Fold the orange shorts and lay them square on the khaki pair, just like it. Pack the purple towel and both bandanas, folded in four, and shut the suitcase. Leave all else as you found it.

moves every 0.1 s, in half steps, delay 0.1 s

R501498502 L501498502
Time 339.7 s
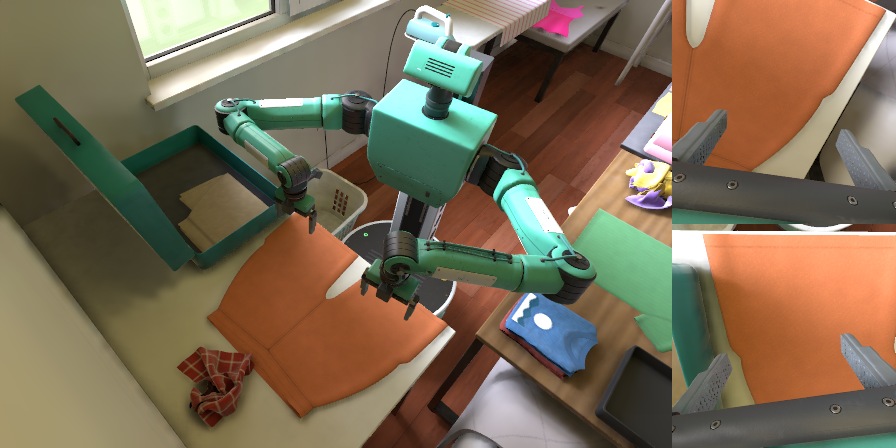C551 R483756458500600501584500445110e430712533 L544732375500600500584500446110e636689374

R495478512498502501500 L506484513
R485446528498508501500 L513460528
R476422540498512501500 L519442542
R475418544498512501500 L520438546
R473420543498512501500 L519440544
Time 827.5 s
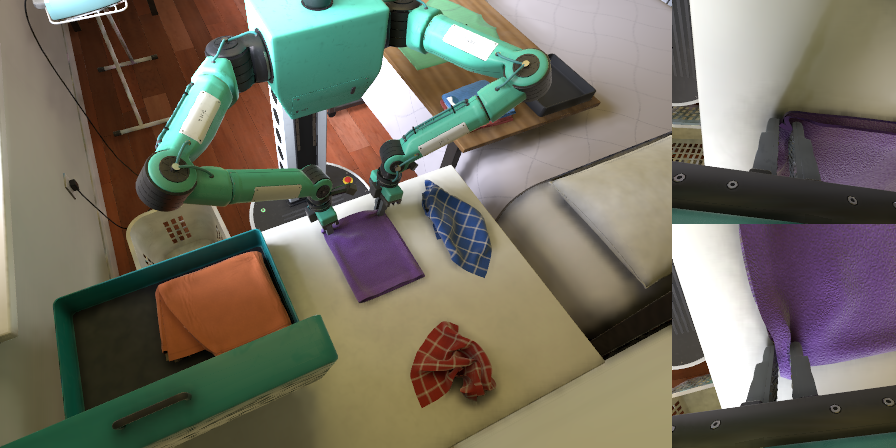C557 R500775422517598497541490409013e418675388 L539774439491599485543490410010e617668467

hold
L500508504502500501490
hold
L500508504502500501497
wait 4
R500478496494502499500 L505480496493498496500
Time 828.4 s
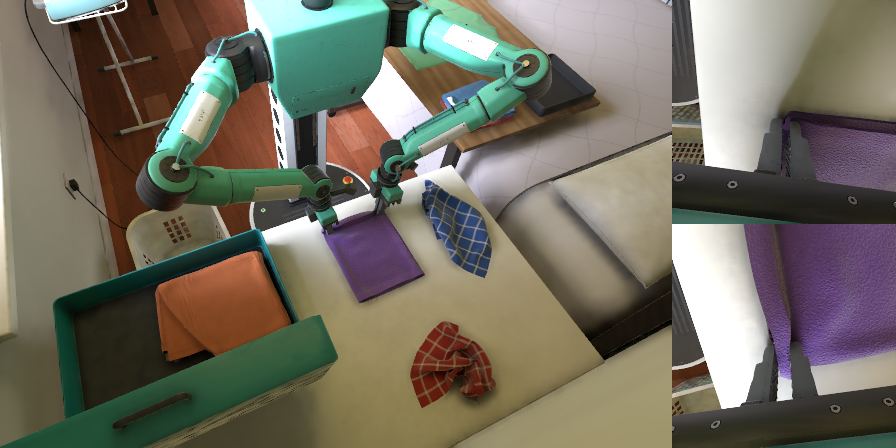C557 R500775422517598497541490409013e418675388 L539774439491599485543491410005e617668467

R504450489487502495500 L507454488484496491500
R507434483481504492500 L509438484481496489500
R507428483481504492500e490458506 L507430483481496489500e498450508
R508426477487502495500e489448508 L510426478488498493500e497442514
R510422469e484442512 L511424472e500438521
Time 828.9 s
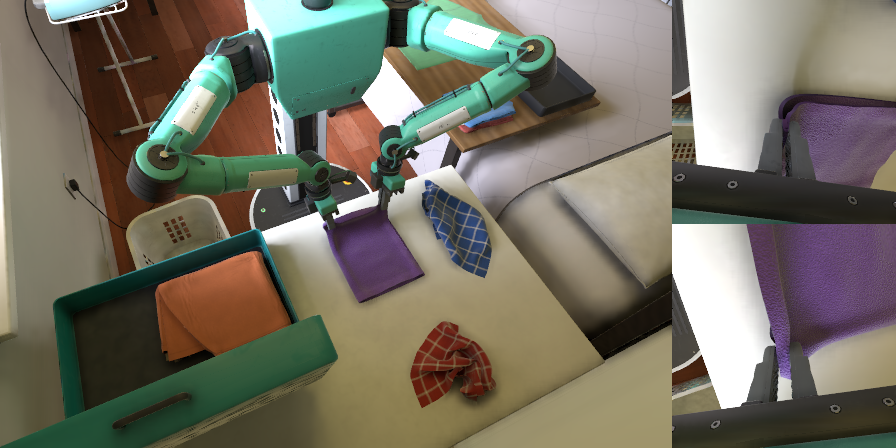C557 R502761418522596484538477410012e415669389 L541761435499596473544476413004e617660469

R510420465 L511422467e504440527
R509420466 L511420467e504446527
R511422467 L510420469e504452527
R510426469 L510424469e503458524
R506454481 L507454483
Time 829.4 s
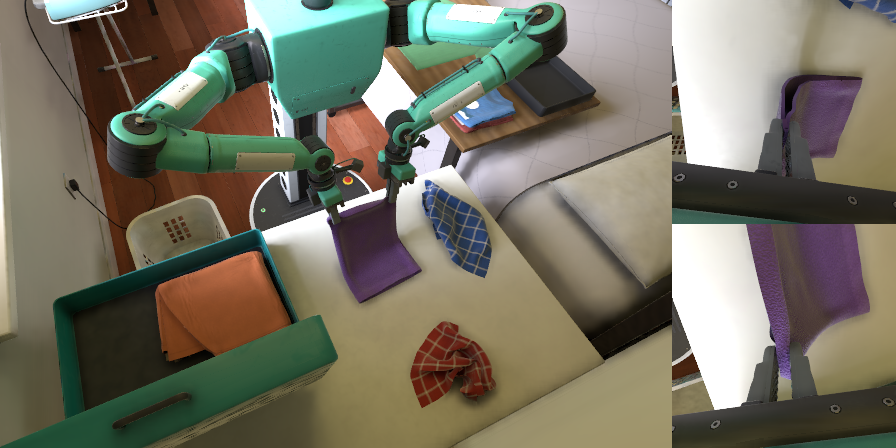C557 R504740409523596483537476410012e410654393 L544740426499596472544475413004e618645476

R501482494 L503482495
hold
hold
hold
hold
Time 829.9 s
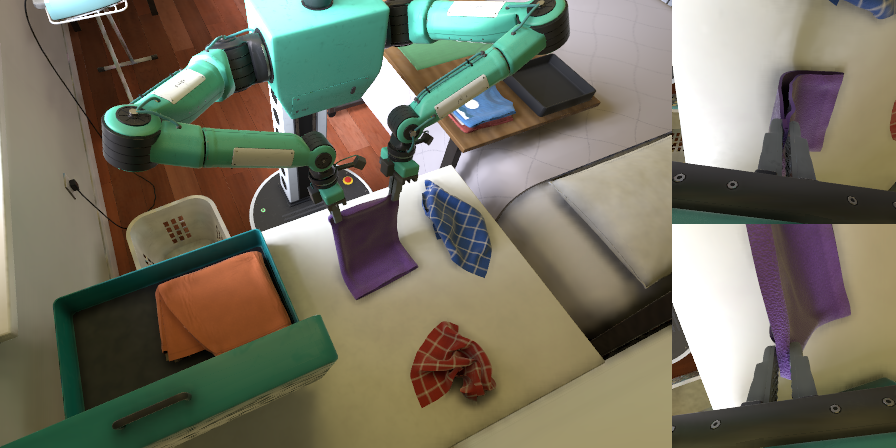C557 R505736407523596483537476410012e408651394 L544736424499596472544475414004e618641478

R501498503
L501500503
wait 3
R503474486497498501500 L503474490496496498500
R507448467494496499500 L504448475495494497500
R509436459493496496500 L506434469493494496500
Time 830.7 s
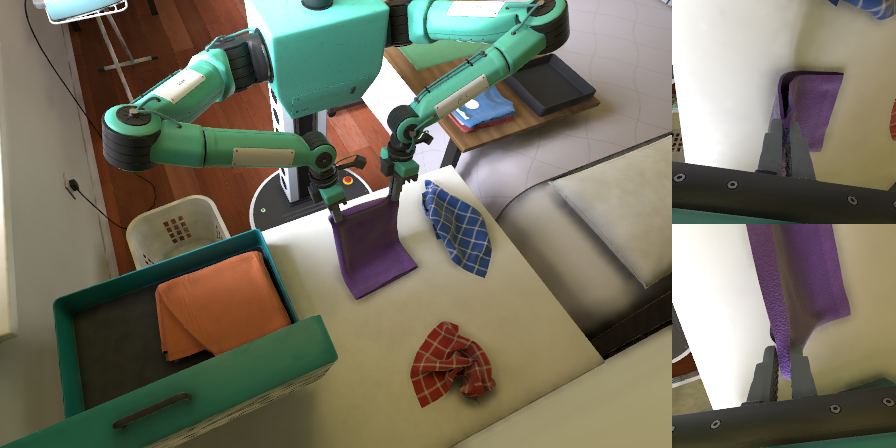C557 R505735406522596483538475411012e408650395 L544735424499596471544475414004e618641478

R508438461493496496500 L504436468493494496500e490470510
R510436460493496496500 L506436469493492496500e487468511
R510436460494494499500 L506436469492492498500e487468511
R510438460494494499500 L506436469492492498500
R510436460493494496500 L503436470493492496500
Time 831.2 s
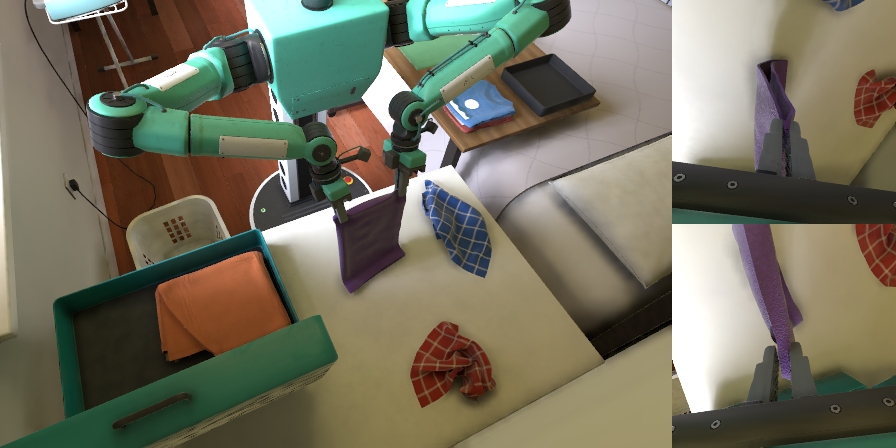C557 R508718395526594479541469414012e403645398 L546718415504594466549469418004e615632481

R505434457493492496500e487484511 L497432469495490497500
R499430456493490496500e486484513 L490430472495486497500
R497426455495488497500e483490511 L487426470493484496500
R498426453495486497500e486494508 L486428472493484496500
R498428453495486497500e492494507 L486428472495484497500
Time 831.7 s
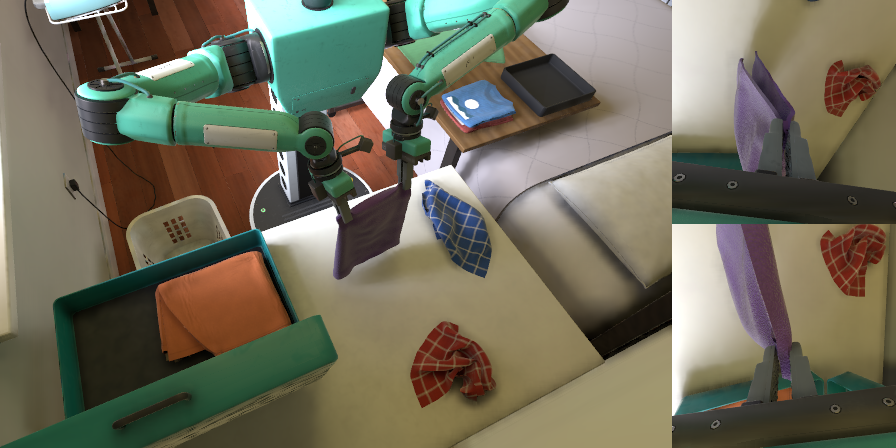C557 R509701383531592476547464420012e399642401 L544701406510592462556463426004e609624482

R500428454495488497500e495494504 L487428470495484497500
R500426454493488496500e498494504 L489428471496484495500
R498430458495488497500e501494503 L488432475494486494500
R498456474496492498500e502496501 L492456486495492497500
R500482491
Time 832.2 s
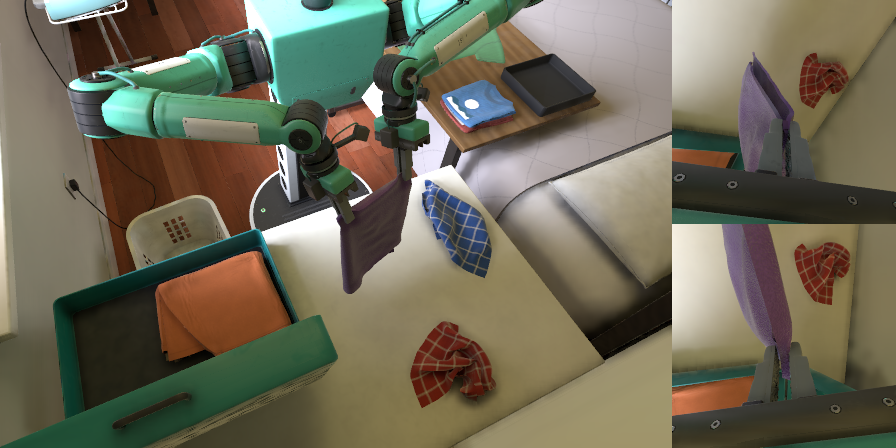C557 R508682371537590477555459427011e398640403 L541682398518590460564458435004e599616481

hold
R503498504500500500490
L503500504500498500500
hold
hold
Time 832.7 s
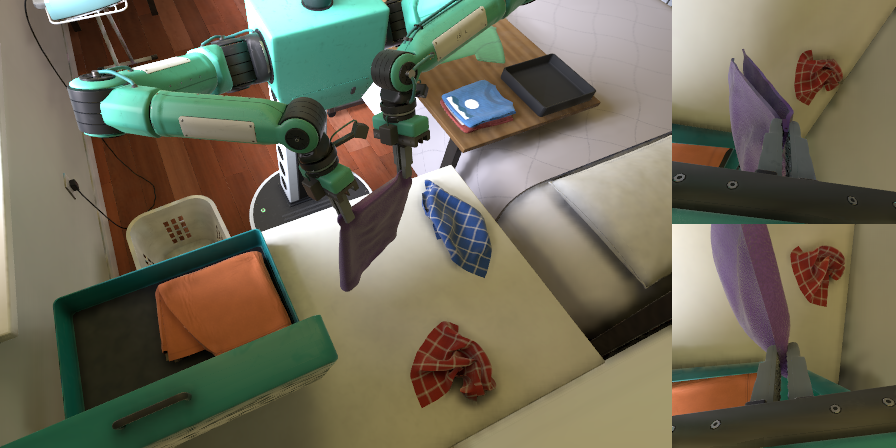C557 R508680369537590477556458428007e398639403 L540680398519589459564458436004e598615481

B500500497
B500500487
B500500472
B500500457
R496498503 B500500444
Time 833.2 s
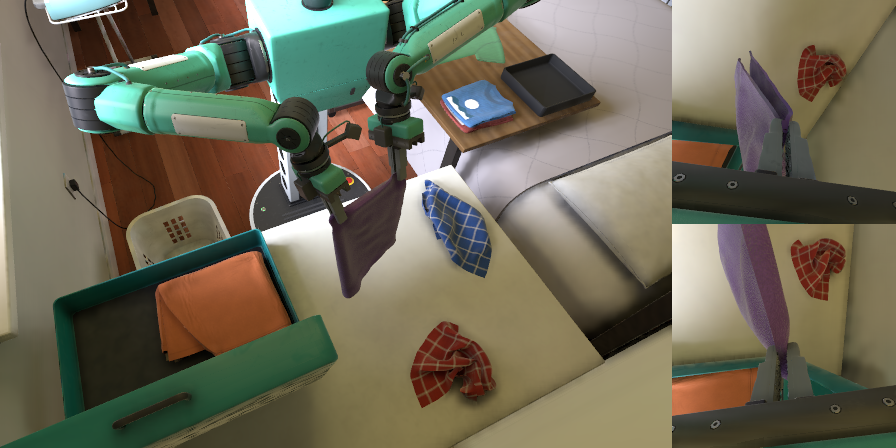C557 R503681369536590476553459426007e393639407 L536681396517589459562458434004e596615476

B500500435
B500500428
B500500425
B500500424
B500500428
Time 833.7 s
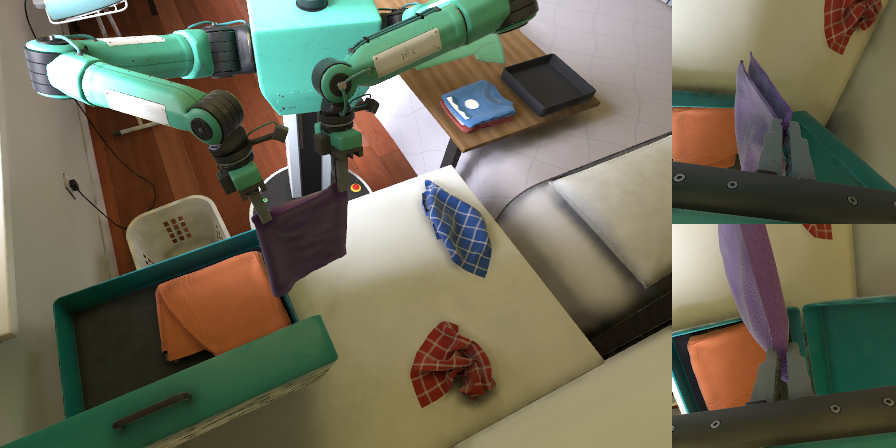C557 R468681368531590469537459417007e366639432 L506681388509589456547458423004e581615452

B500500434
B500500445
B500500456
B500500471
B500500486
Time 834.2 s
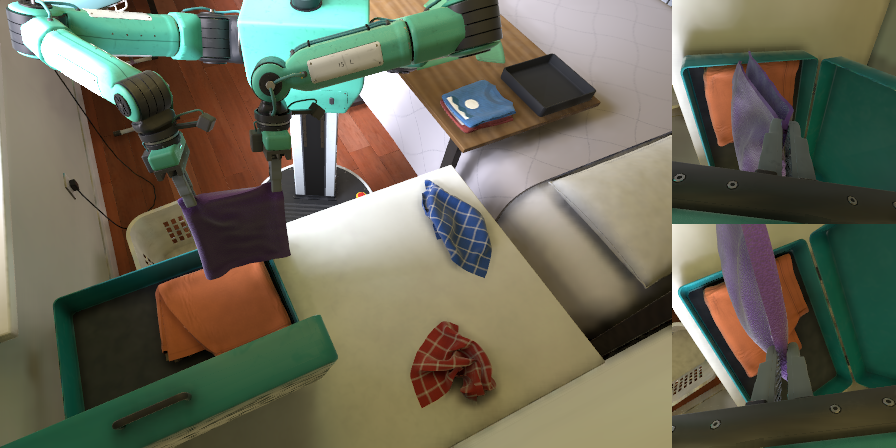C557 R429681378522590462515458410007e348639460 L471681387498589455527457414004e561615432

hold
hold
hold
hold
R501498503
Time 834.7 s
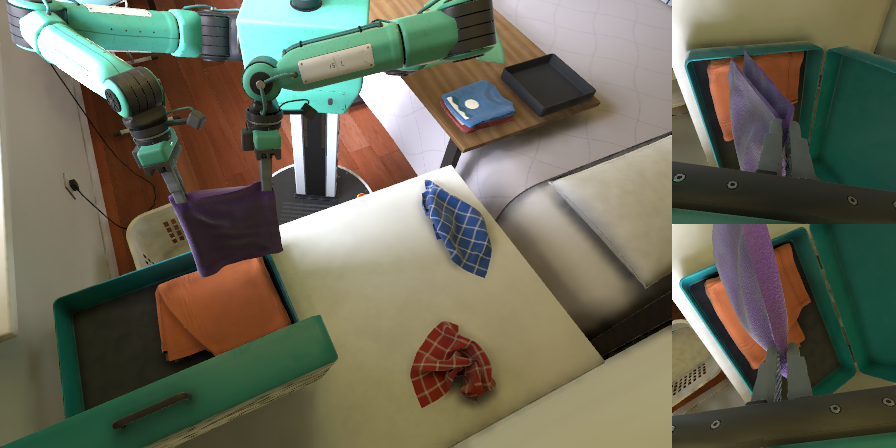C557 R426681379521590462513459410007e347639463 L468681387496589455525457413004e559615431

hold
hold
hold
hold
hold
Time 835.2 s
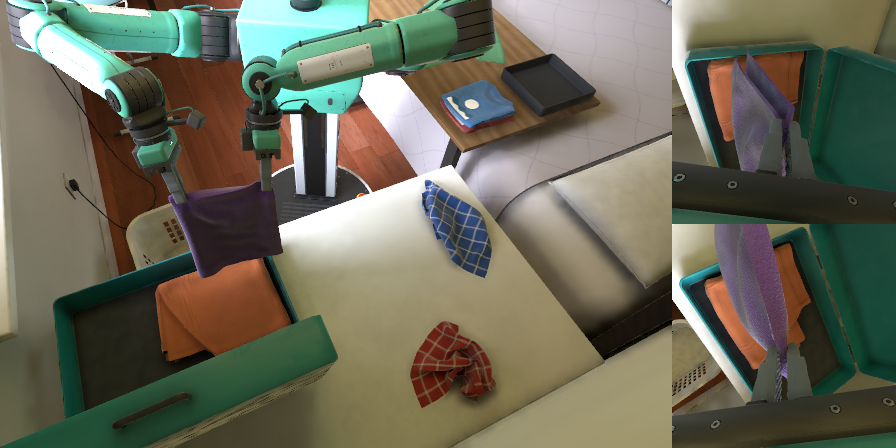C557 R426681379521590462513459410007e347639463 L467681387497589455525457413004e559615431

hold
hold
hold
hold
hold
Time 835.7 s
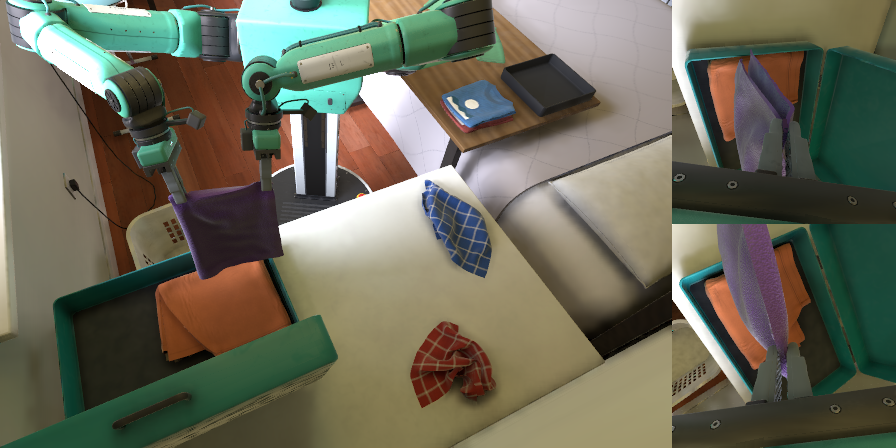C557 R426681379521590462513459410007e347639463 L467681387497589455525457413004e559615431

hold
hold
hold
hold
hold
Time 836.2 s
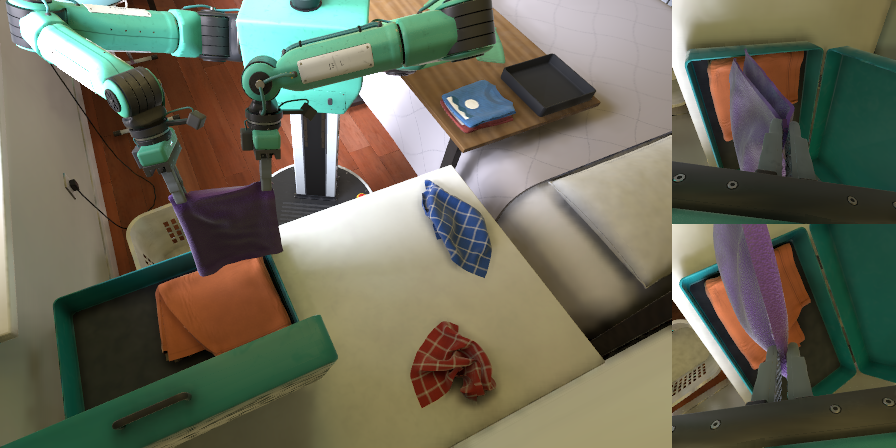C557 R426681379521590462513459410007e347639463 L467681387497589455525457413004e559615431

hold
hold
hold
hold
hold
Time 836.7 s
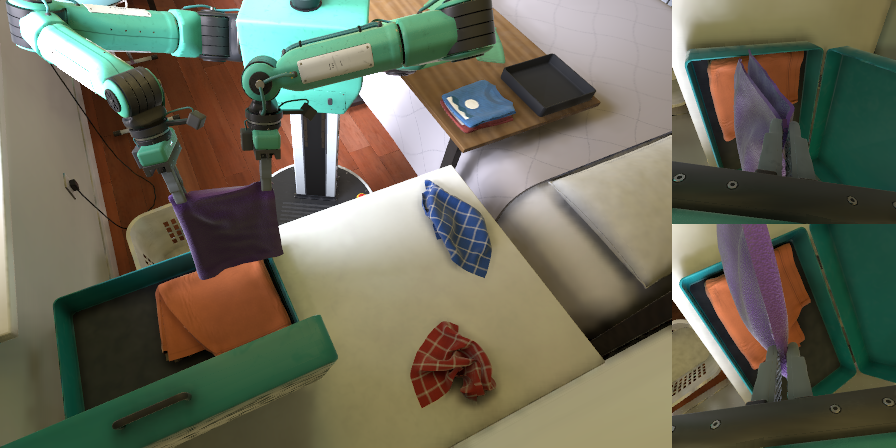C557 R426681379521590462513459410007e347639463 L467681387497589455525457413004e559615431

hold
hold
hold
hold
hold
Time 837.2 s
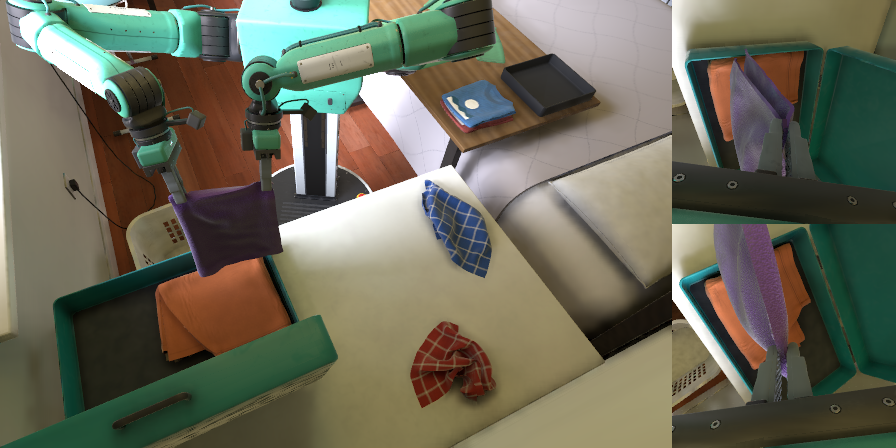C557 R426681379521590462513459410007e347639463 L467681387497589455525457413004e559615431

hold
hold
hold
hold
R492510489500494500500 L492510498500494500500
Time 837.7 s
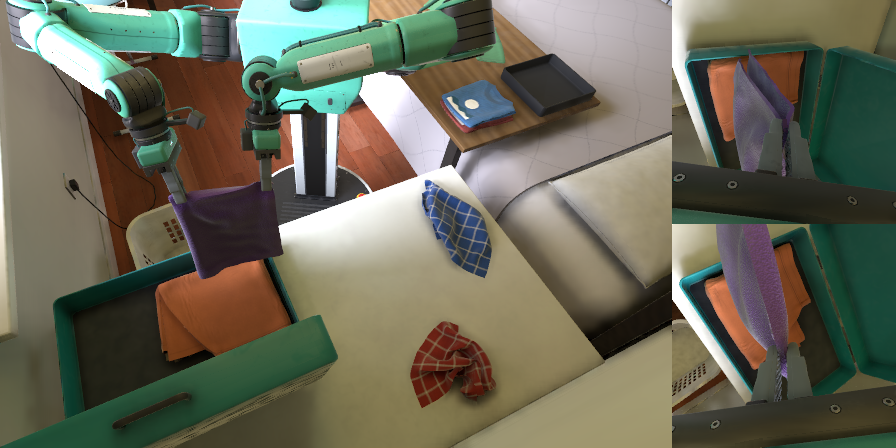C557 R426681379521590462513459410007e347639463 L467681387497589455525457413004e559615431

R483522477500488500500 L480522491500488500500
R478528470500486500500 L472530489500486500500
R479528468498486499500 L472528489500486500500
R481526472497484501500 L474526493500484500500
R480526473499484502500 L475526491500484500500
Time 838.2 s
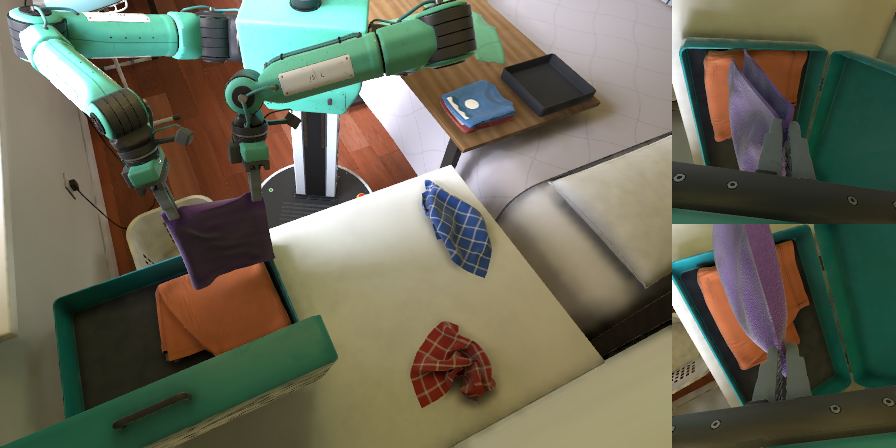C557 R421687372526590464523458412005e346644461 L461687384502590455534458416004e551617428

R480526471500484500500 L475528491500484500500
R481528472500486500500 L477528492500486500500e456514492
R489524483 L487526495e472512494
R498520495 L498522499499496502500e488510493
R504520500 L506520501
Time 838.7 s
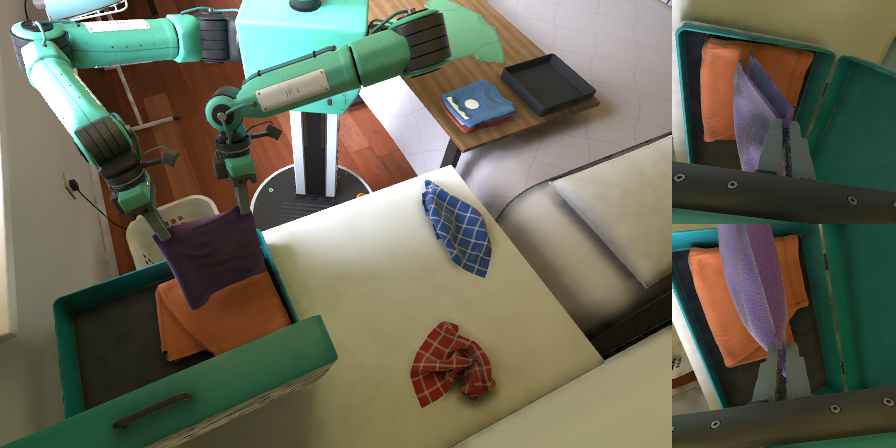C557 R416694366529590467532458415005e345650459 L455694382506590456542458420004e540620426

R505520498 L507520499
R507520488 L511520488
R511518476 L514518478
R515516472e522502473 L518516471
R516514470e524498472 L519516469
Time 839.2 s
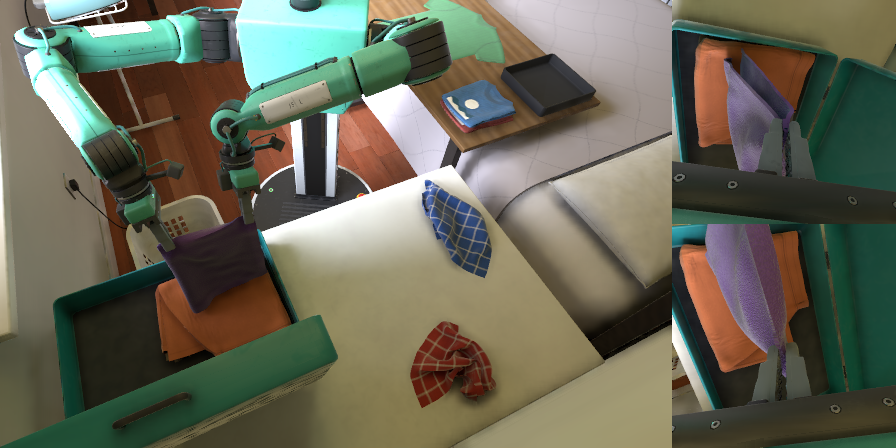C557 R418700362529590467532458415005e346652456 L457700379506590456543458420004e540623424

R518512467 L521516466
R520514463 L522514464
R520516459 L524514461
R521516457 L524516456e507520488
R524518456497500501500 L525522454e505522487
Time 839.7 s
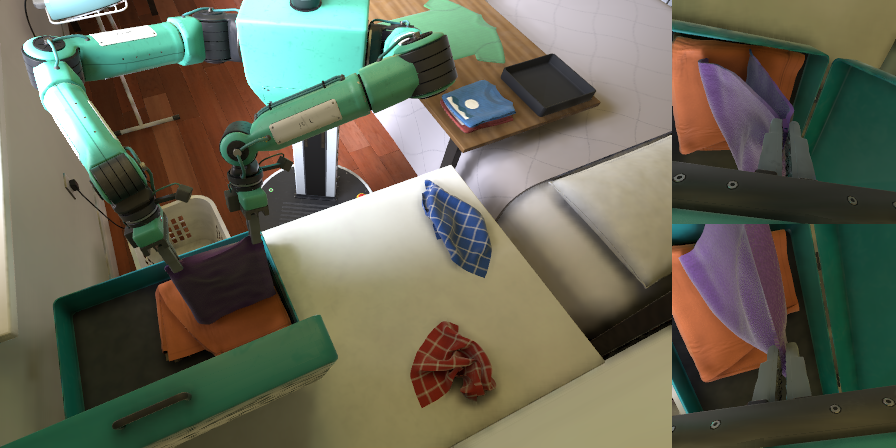C557 R423705352529590467532458415005e353653448 L462705369506590456543458420004e543628421

R524524456496500500500 L525524454496498498500
R523526453495500497500 L527526455
R523526453495500497500 L525528454495498497500
R522530455492500498500 L525532454494500499500
R520536459492502498500 L523538458492500498500
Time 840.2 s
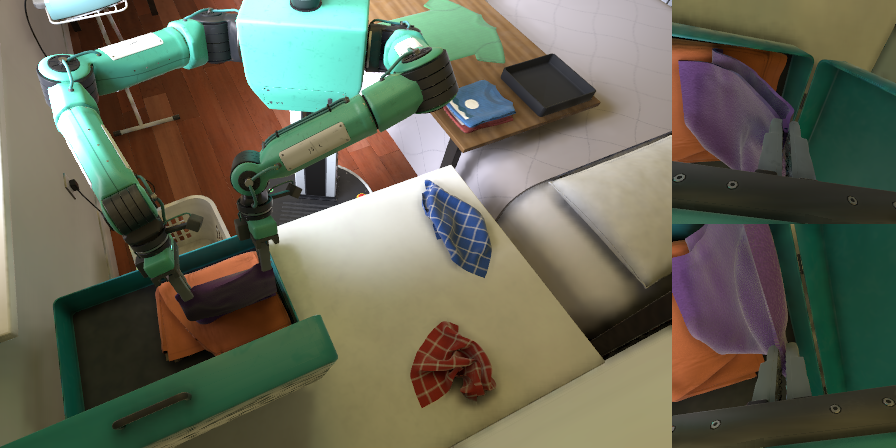C557 R429712339531588464532455416005e362658439 L467712356508588454543455422004e544633417

R522538460492502498500 L525538459492498498500e493528487
R520538459492502498500 L522540460493498496500e489528487
R520540463 L520540463e492532486
R517538468498500499500 L518540467e496534486
R516538470 L519538469
